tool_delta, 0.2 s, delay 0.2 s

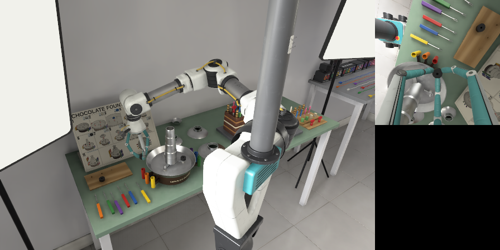R -205 772 981, 9 100 -1, -46 5 89, 22, tips 0 -17 199, 15 9 199, -14 9 199. Base. Camera 907, 0 52 85, 100 -1 0

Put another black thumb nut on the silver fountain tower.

R392533508506500561485t500510497i488492495m512492496 B500500500
